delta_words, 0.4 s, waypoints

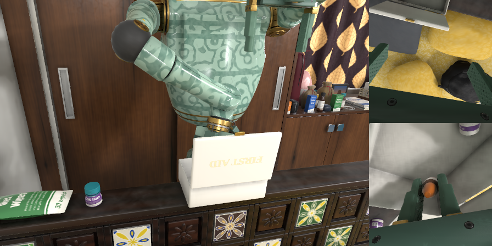R 71 365 576, -22 91 -35, 84 0 -54, 21. L 189 22 515, 0 100 0, 97 0 22, 110. Camera 427, 1 36 93, 100 -2 0

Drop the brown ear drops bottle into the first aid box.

R down 20 near 2 tipnear 2 tipleft 2 close 21 L right 0 tipaway 0
